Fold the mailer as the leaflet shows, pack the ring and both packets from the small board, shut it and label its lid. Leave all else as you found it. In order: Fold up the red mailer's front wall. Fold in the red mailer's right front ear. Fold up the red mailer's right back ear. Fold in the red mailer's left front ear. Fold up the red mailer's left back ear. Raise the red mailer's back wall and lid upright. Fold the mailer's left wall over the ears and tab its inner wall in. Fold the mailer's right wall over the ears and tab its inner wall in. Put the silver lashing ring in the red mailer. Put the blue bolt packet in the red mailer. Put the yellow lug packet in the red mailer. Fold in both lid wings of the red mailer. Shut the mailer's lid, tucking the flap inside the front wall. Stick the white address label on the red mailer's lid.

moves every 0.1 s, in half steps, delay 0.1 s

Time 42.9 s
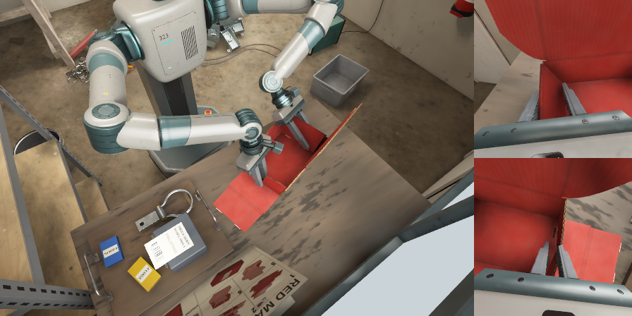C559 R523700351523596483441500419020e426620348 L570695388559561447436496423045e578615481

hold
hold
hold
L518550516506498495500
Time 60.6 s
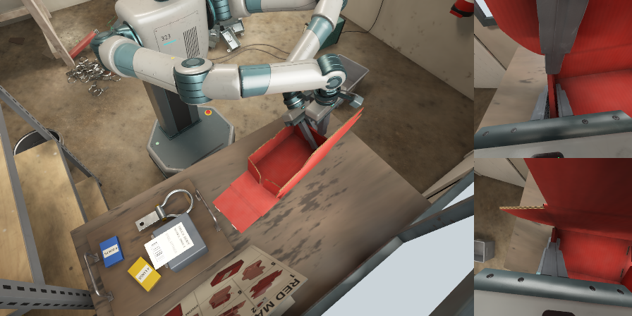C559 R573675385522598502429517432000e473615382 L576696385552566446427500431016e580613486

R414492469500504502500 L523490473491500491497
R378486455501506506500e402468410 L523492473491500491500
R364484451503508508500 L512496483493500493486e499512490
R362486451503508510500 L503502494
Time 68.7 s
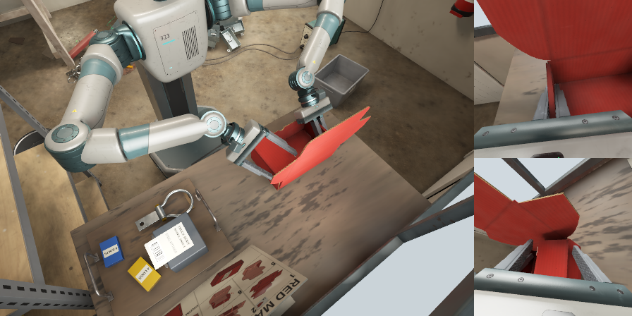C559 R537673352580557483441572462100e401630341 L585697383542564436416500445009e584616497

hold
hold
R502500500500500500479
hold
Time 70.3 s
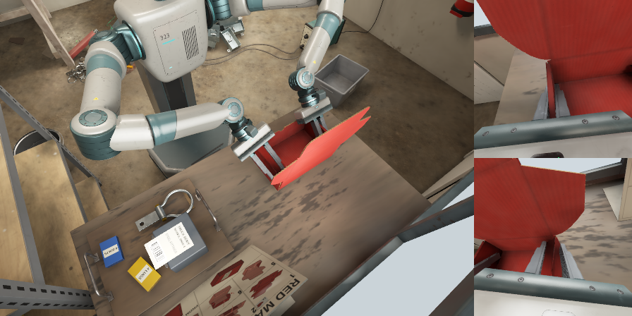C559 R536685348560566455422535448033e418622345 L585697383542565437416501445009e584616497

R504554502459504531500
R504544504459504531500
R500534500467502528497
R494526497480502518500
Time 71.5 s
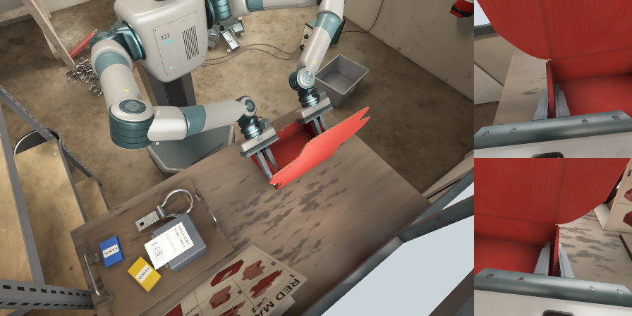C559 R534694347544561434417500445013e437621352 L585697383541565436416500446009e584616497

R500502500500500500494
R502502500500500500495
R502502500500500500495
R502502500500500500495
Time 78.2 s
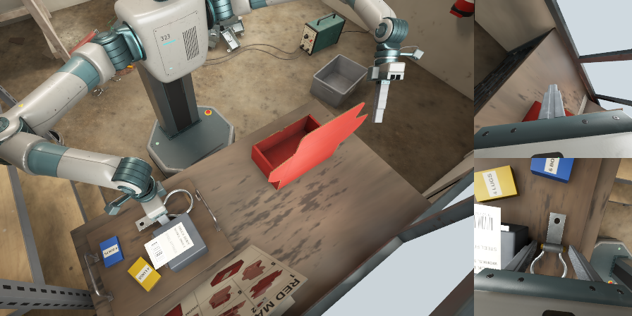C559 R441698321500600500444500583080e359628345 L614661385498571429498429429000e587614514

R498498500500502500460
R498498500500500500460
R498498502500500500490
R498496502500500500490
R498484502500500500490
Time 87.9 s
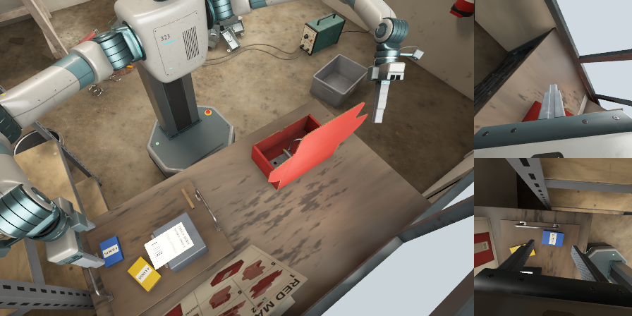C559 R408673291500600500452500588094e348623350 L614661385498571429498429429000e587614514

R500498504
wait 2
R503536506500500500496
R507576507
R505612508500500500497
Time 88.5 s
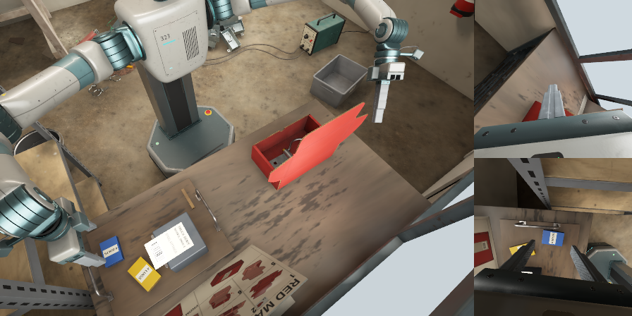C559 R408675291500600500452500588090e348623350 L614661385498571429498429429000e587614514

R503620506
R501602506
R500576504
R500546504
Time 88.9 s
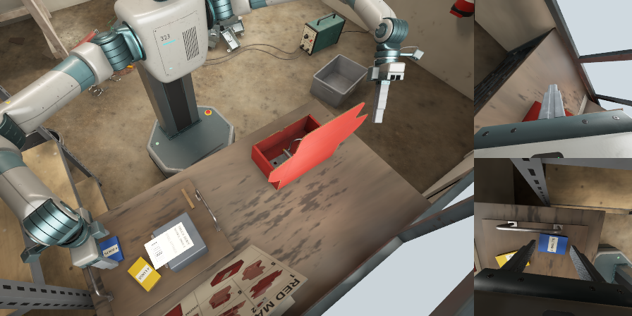C559 R409693292500600500452500588087e346630350 L613661385498571429498429429000e587614514

R500526502
hold
hold
hold
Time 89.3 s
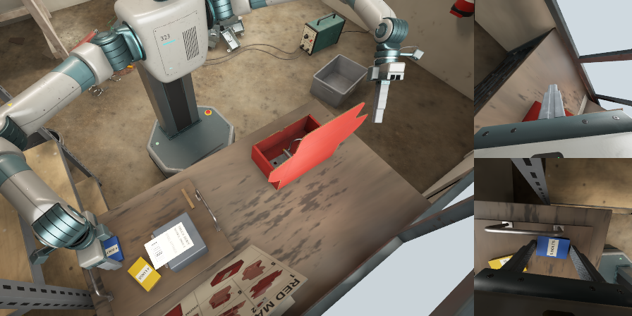C559 R409698292500600500452500588087e346632350 L614661385498571429498429429000e587614514

R498498502500500500496
hold
R500496502500500500496
R500496502
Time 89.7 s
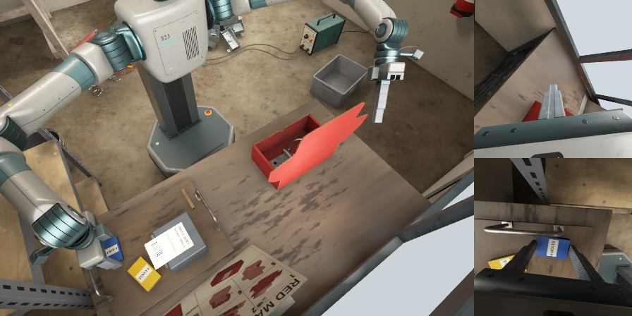C559 R409698292500600500452500588079e346632350 L614661385498571429498429429000e587614514

R500496502500500500496
hold
R500498502500500500496
hold
R500496502500500500496
R500484502500500500505e506486499
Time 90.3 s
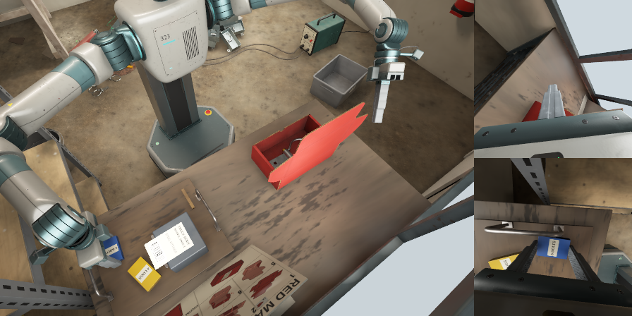C559 R409698292500600500452500588074e346632350 L613661385498571429498429429000e587614514

R500466504e506482499
R500426504
R500390504
R502362504
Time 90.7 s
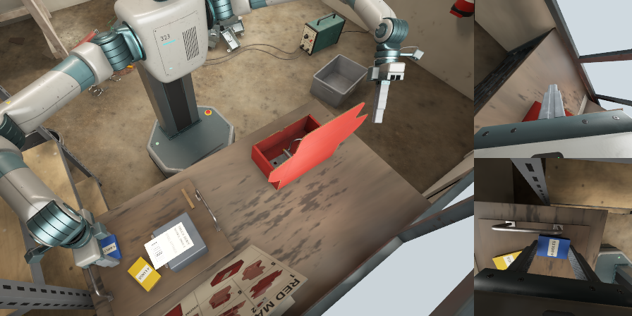C559 R409692292500600500452500588074e346630350 L613661385498571429498429429000e587614514

R500360504
R500396504
hold
R500478502
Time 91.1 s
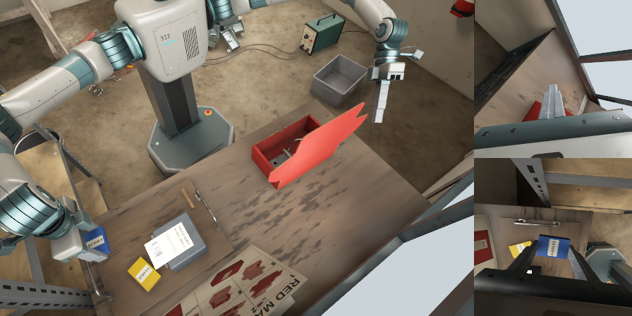C559 R409672292500600500452500588074e348623350 L614661385498571429498429429000e587614514

hold
hold
hold
R544496531
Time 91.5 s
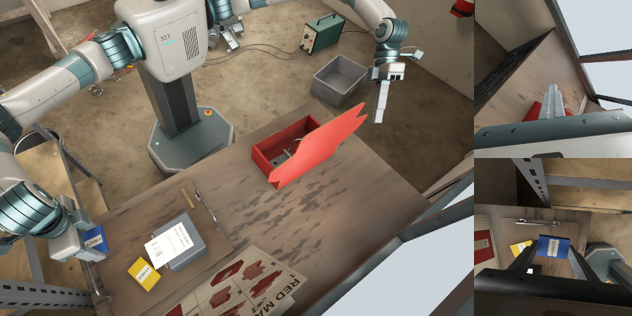C559 R409671292500600501452500588074e349623350 L614661385498571429498429429000e587614514

R587496559498498500500e531488491
R624494585e551480484
R637494594500496500500e561476483
R639494595
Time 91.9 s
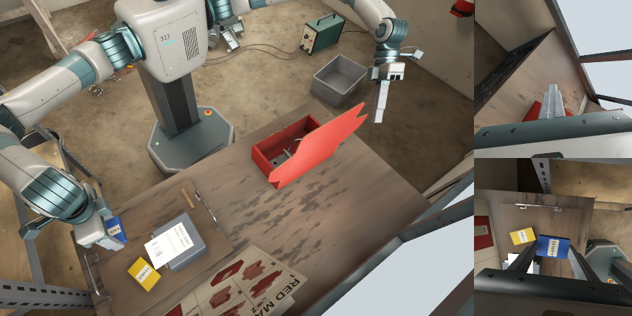C559 R422671301499600499451500587074e352621349 L613661385498571429498429429000e587614514

R639494595502496498500
R639496595
R639494595
R639496595500496500500e611476484
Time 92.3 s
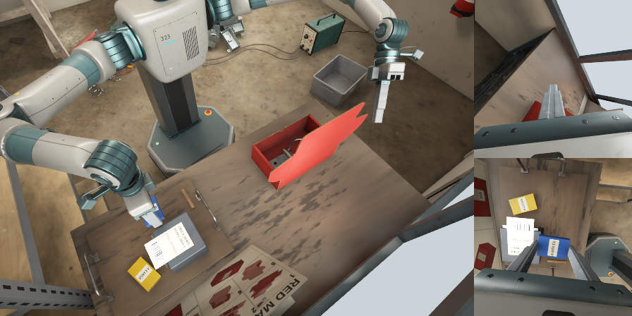C559 R445670315500600500450500586074e364618346 L614661385498571429498429429000e587614514

R639496595e614472489
R639496595
R639494595502496498500
R639494595
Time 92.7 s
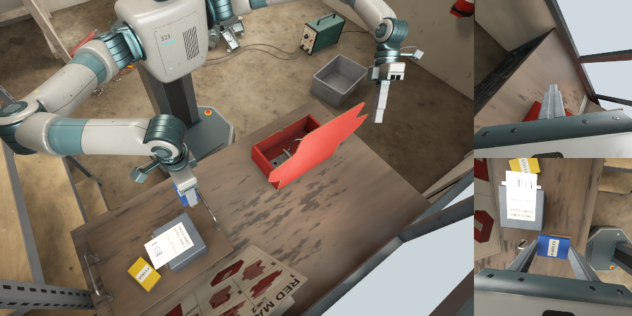C559 R467670330499600500448500586074e382613344 L614661385498571429498429429000e587614514

R639494593502496498500
R639496593e639480519
R637496594500496498500
R639496591
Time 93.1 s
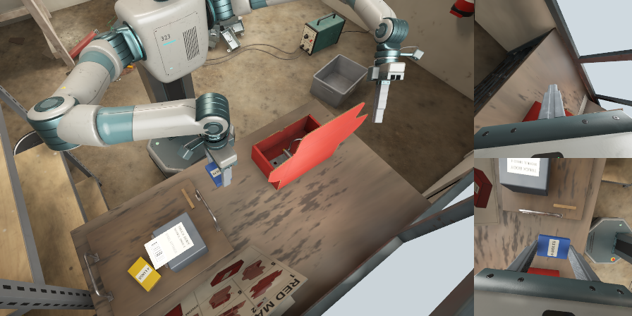C559 R490670345500600501447499585074e403610345 L614661385498571429498429429000e587614514

R640496587
R644498583500498500500
R647502578
R647510572
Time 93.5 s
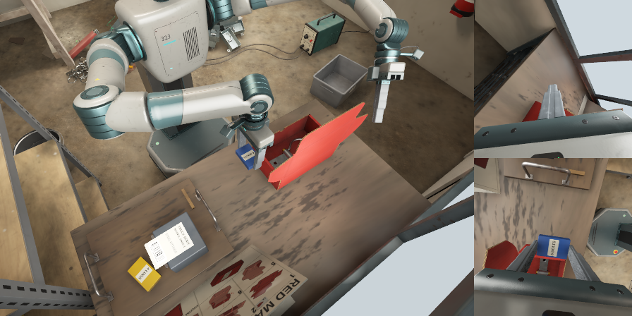C559 R513670359499600501446499584074e425608351 L614661385498571429498429429000e587614514

R640526567
R610568548e611540554
R576606530
R539618510
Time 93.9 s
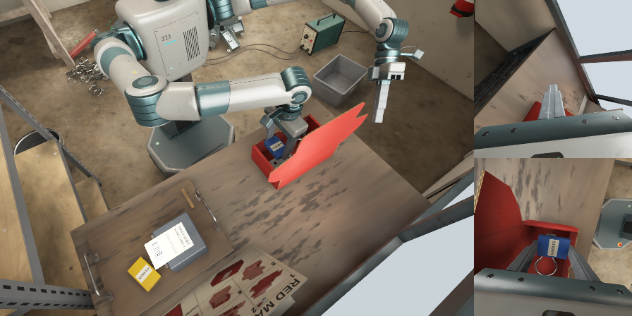C559 R535676369499600501445499584074e449611361 L614661385498570429498429430000e587614514

R514608500
R502580496
R498552498
R498530498
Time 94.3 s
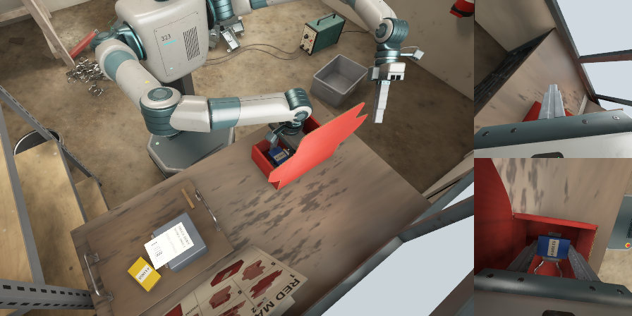C559 R539693369500600500445499584074e454620362 L614661385498571429498429429000e587614514

R498514500500500498514
R496506500
hold
R496500500500500500500
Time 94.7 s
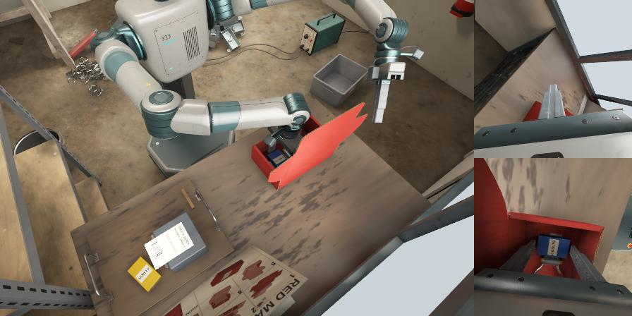C559 R539696369500600500445500584088e454623361 L614661385498570429498429430000e587614514

hold
R498498500
hold
hold
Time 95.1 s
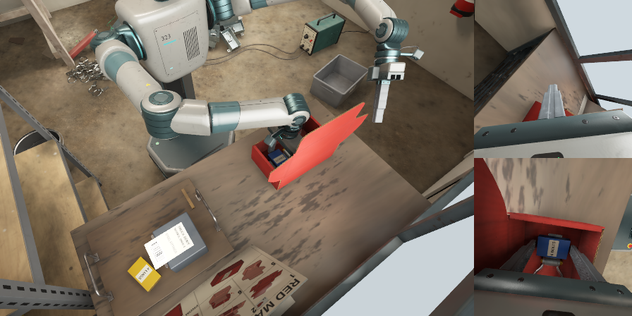C559 R539696369500600500445500584088e454623361 L614661385498571429498429430000e587614514

hold
hold
R494498499
hold
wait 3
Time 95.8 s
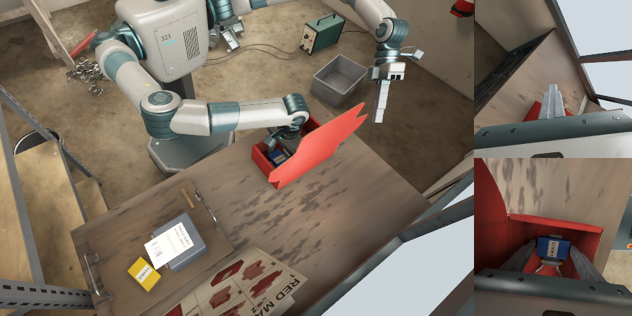C559 R538696369500600500445500584088e453623361 L614661385498571429498429430000e587614514

R496446502
R492396505
R478354500
R455354491
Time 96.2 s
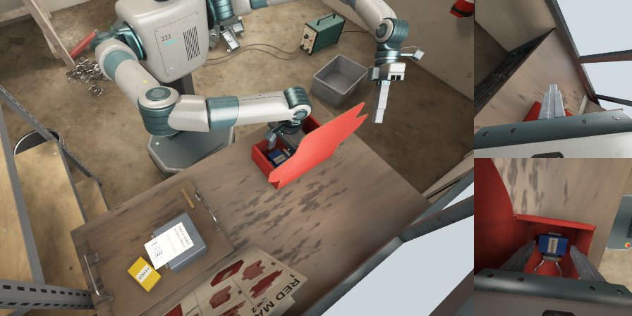C559 R538687369500600500445500584088e453619361 L614661385498571429498429429000e587614514

R416390471500496500500
R382434453500492500500
R358472435500490500500e368484436
R351490426500488500503
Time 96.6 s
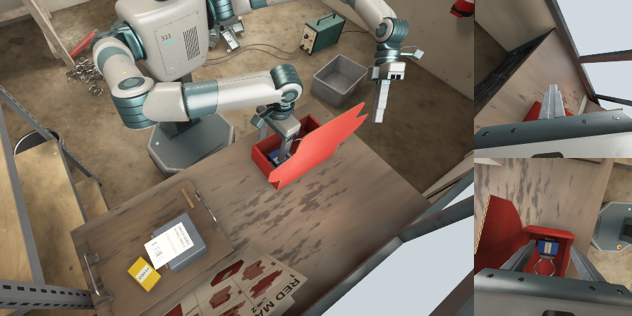C559 R525670365501600500443501582088e443609358 L614661385498570429498429430000e587614514

R358498413500488502500
R366502402500488502503
R375504389500488502500
R378504381500488502503
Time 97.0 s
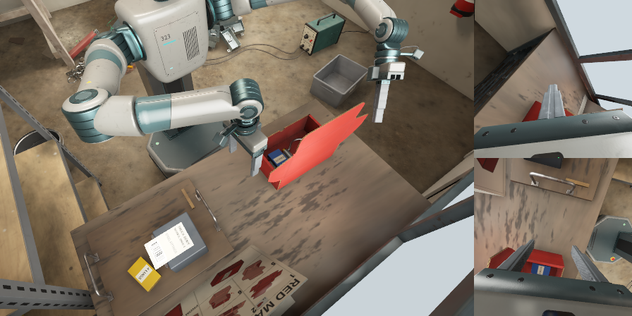C559 R503670350501600500438501578094e420609349 L614661385498570429498429430000e587614514

R382504378500488502500e399520477
R384502376500488500500e407518482
R384504376500488500500e412516488
R386502376500488500505
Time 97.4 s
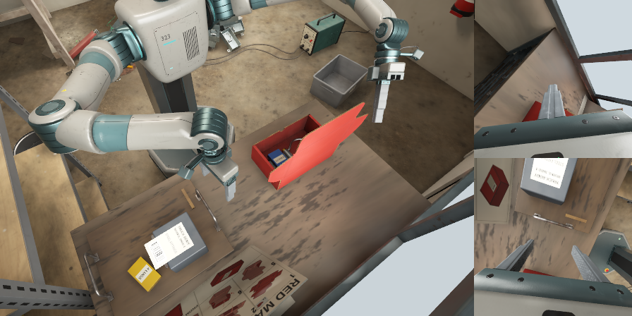C559 R485670331500600500433500574097e402612344 L614661385498571429498429430000e587614514

R386504378500488500500
R386502378498490500500
R386504378498490502500
R386502378498488502500
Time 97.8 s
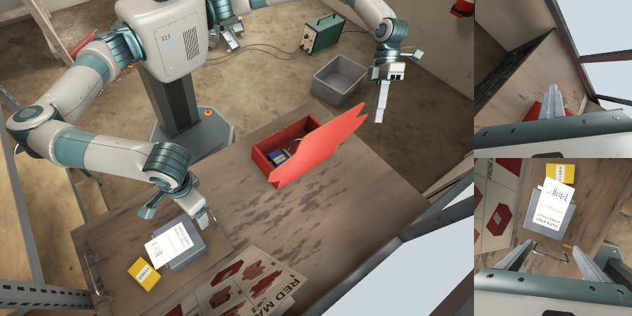C559 R466671311501600501428500569102e389616343 L614661385498571429498429429000e587614514

R386504378498488502500
R386504378498488500500
R386504378498488500500e490508499
R391504383498490500500
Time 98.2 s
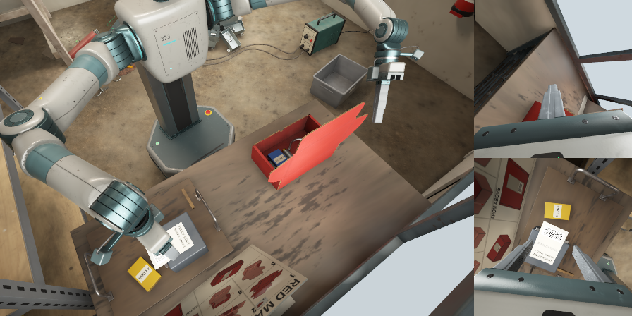C559 R448672291500600501424500564102e382619342 L614661385498571429498429429000e587614514

R422500416498492500500
R457498454
hold
hold
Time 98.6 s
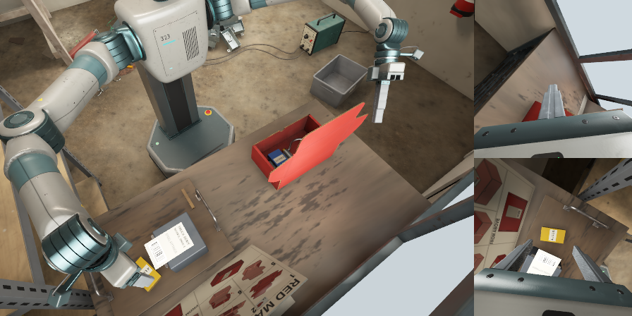C559 R436673278501600501421500561102e381619342 L614661385498571429498429429000e587614514

hold
R500498502
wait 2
R502500504
hold
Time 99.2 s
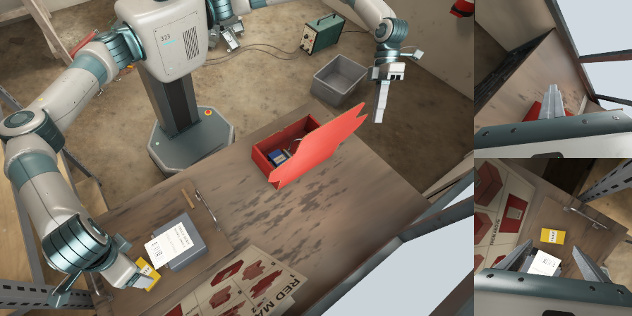C559 R436672277500600500421500561102e381619342 L614661385498571429498429429000e587614514

R502498504
hold
hold
hold
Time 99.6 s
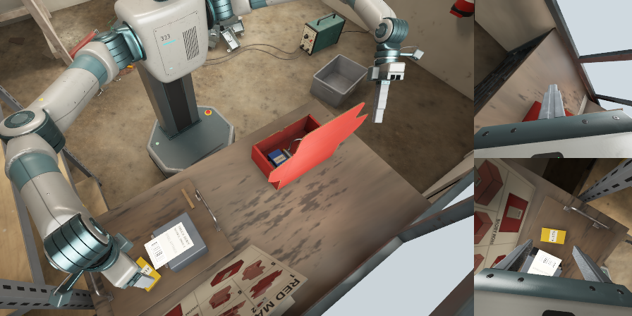C559 R436673278500600500421500561102e382619342 L614661385498571429498429429000e587614514

R498538500500500500495
R496578496
R494614497
R494620497
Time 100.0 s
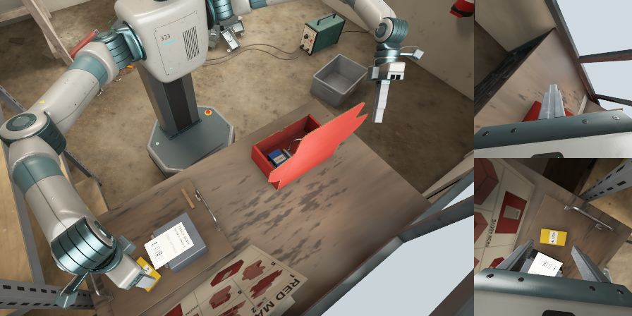C559 R436679277500600500421500561097e381621342 L614661385498571429498429430000e587614514

R496602500
R498576502
R500546504
R500524504
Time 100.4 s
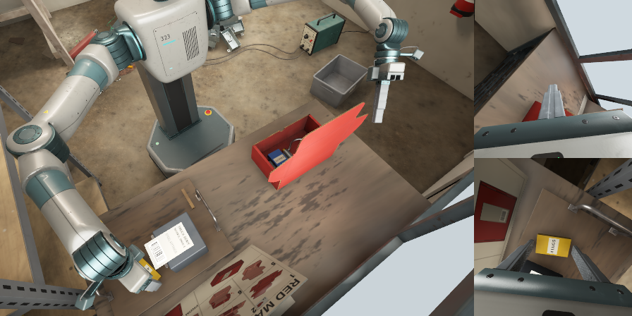C559 R436696277500600500421500561097e379630341 L614661385498571429498429429000e587614514

R498510502
hold
hold
R498498502500500500496
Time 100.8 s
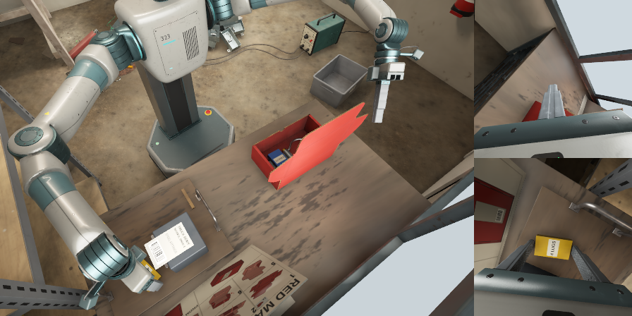C559 R436698277500600500421500561097e379631341 L614661385498571429498429429000e587614514

hold
R500498502500500500496
hold
R500496502500500500496
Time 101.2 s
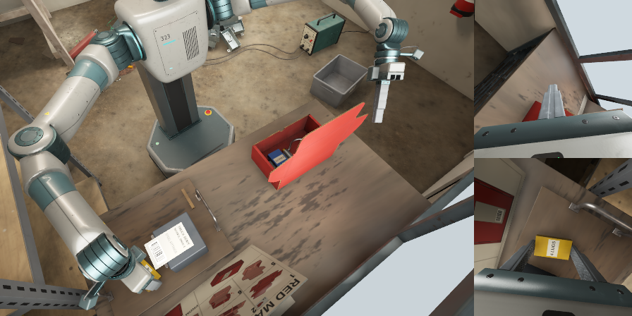C559 R436698277500600500421500561089e379631341 L614661385498571429498429429000e587614514

hold
R498496502500500500496
hold
R498496502498500500496
R496484498498500500505
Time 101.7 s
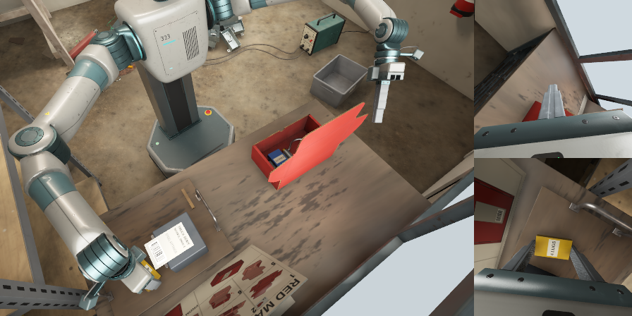C559 R436698277500600500421500561084e379631341 L614661385498571429498429429000e587614514

R492466497
R487426493
R487392493
R489364495
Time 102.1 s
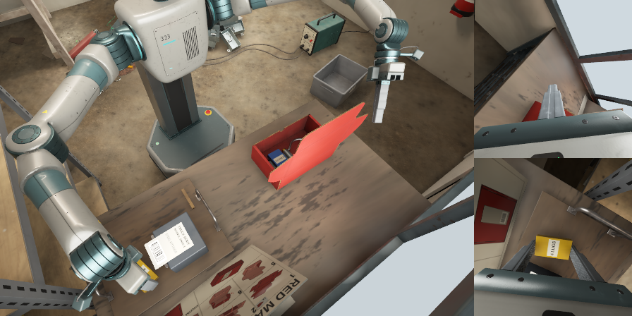C559 R434692276500600500421500561084e378630341 L614661385498571429498429429000e587614514

R494360501
R498394502
hold
hold
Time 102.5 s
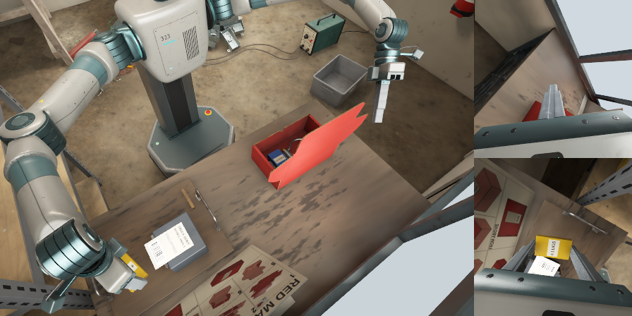C559 R434672275500600500421500561084e381621342 L614661385498571429498429430000e587614514

hold
hold
R498496504
R519496526500502500500e502494502
R553496563500506500500e498492502
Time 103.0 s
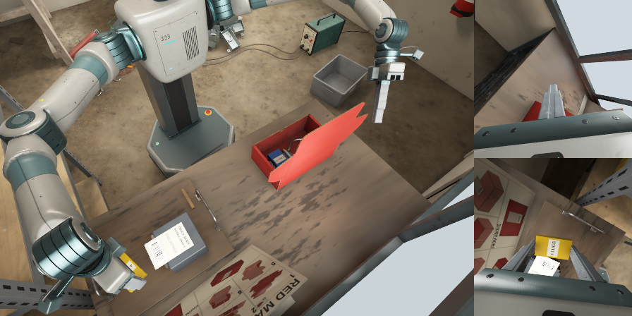C559 R434671275500600500421500561084e382619342 L614661385498571429498429429000e587614514

R587494599500508500500e500490502
R608494623500510500500e508492501
R615494632502512500500e524492499
R617496634502512498500e538490498
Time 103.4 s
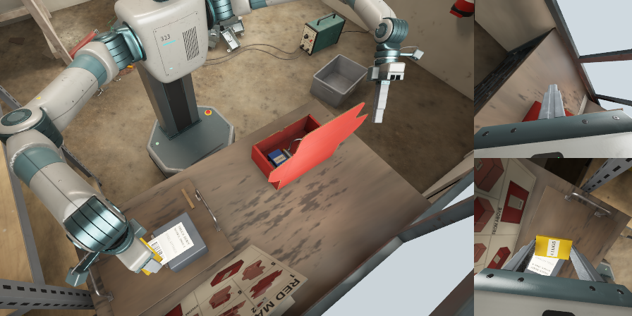C559 R445671287500600499423500564084e381618343 L614661385498571429498429429000e587614514

R617494634502512498500e550488498
R617494632502512498500e560488499
R617494632502512500500e573486502
R617494632502512500500e581484505
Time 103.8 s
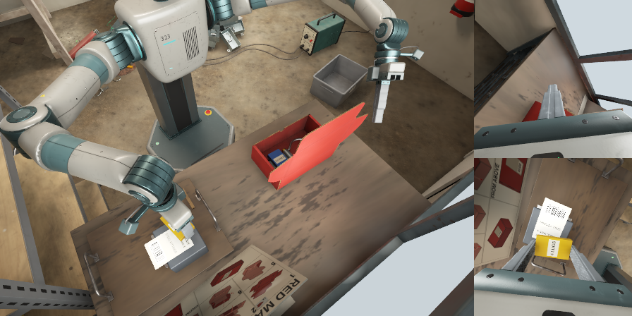C559 R463671308500600499428500569084e386616343 L614661385498571429498429429000e587614514

R617496632502512500500e589482508
R617496634502512498500
R617496632500512498500
R617496632500512498500
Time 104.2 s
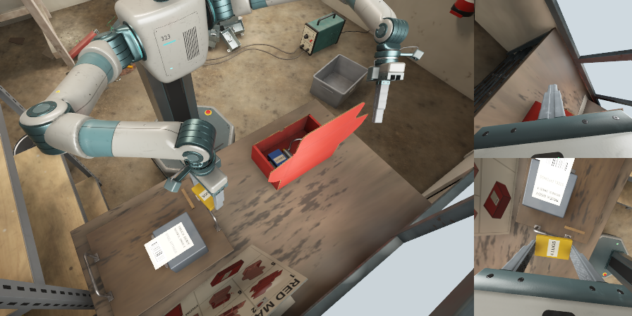C559 R482670328499600500433500574084e399612344 L614661385498571429498429429000e587614514

R617496628500512500500
R620496626502512500500e625484535
R628496617502510500500e636484545
R635496608502510498500
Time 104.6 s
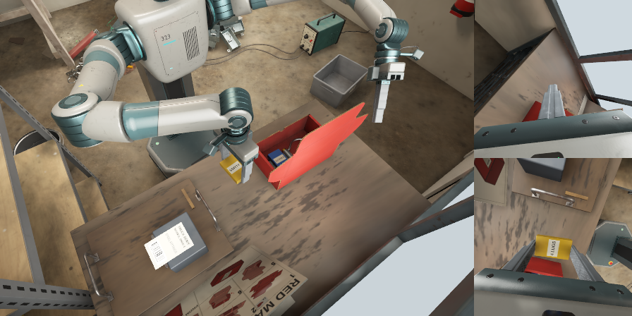C559 R502670349499600500438500578084e417610347 L614661385498571429498429429000e587614514

R641498597500512498500
R647498590500512498500
R650500586500510498500
R652500582
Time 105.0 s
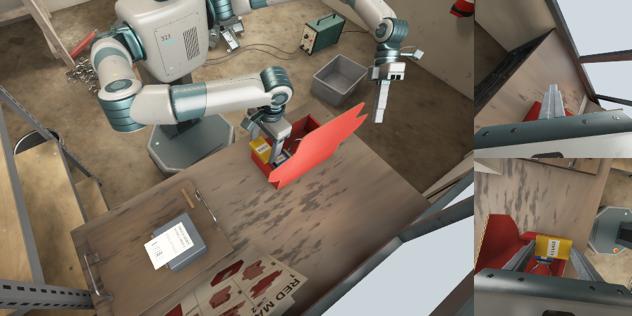C559 R524670365499600500443499582084e440608357 L614661385498571429498429429000e587614514

R650506580
R647516578
R628546568
R594592548
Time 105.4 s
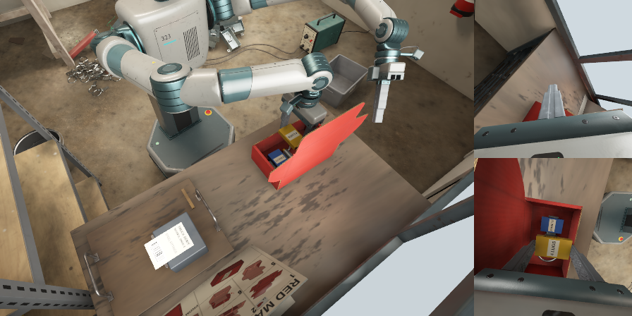C559 R549671378499600501445499584084e464611374 L614661385498571429498429429000e587614514

R555620524
R525622503
R508598495
R500568496
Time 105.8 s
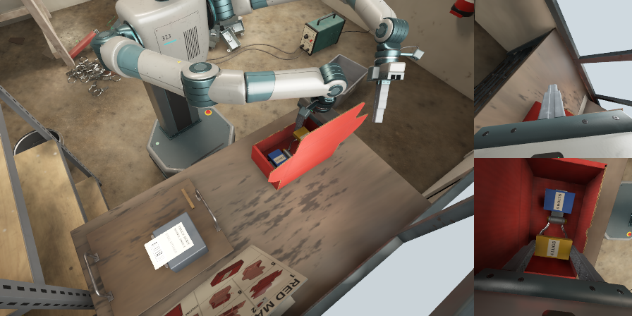C559 R562687384500600500445500584084e476621384 L614661385498571429498429430000e587614514

R498542500
R498522500
R496512500500500500512
hold
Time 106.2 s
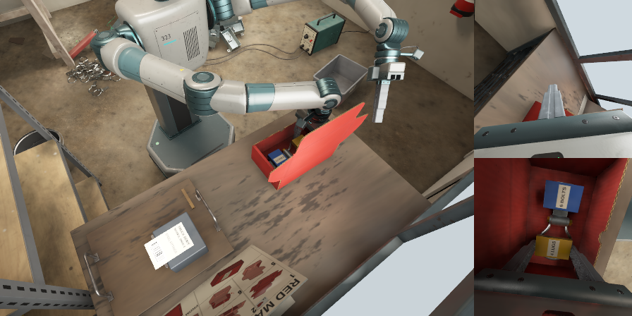C559 R563696384500600500445500584084e477627383 L614661385498570429498429430000e587614514

hold
hold
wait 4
R494496499
hold
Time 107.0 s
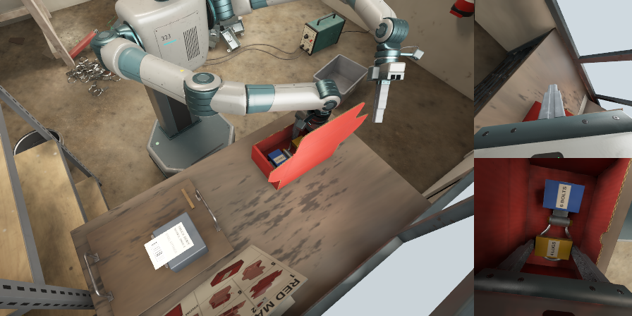C559 R563697384500600500445500584096e477627383 L614661385498571429498429430000e587614514

hold
hold
hold
R494446505
R490394505
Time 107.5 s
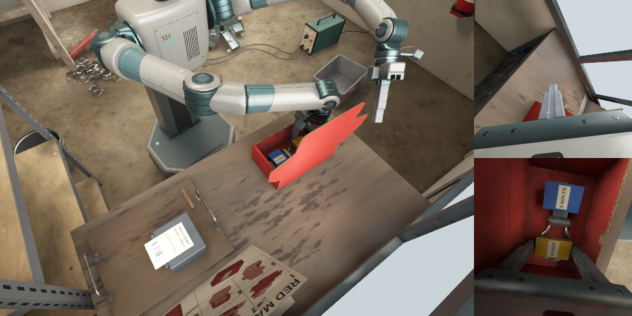C559 R562697384500600500445500584096e476627383 L614661385498571429498429430000e587614514

R486350504498496498500
R479346496496490498497
R468376479488470499500
R458412462480450498495
